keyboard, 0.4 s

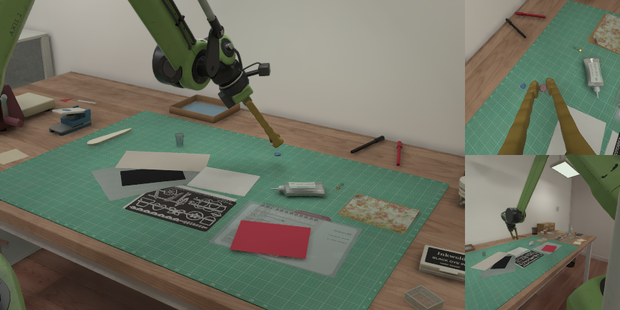R 100 514 1255, 56 82 12, 21 0 -98, 16. Camera 593, 0 41 91, 100 0 0

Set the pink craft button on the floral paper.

> d62 r3 s69 e1 x2
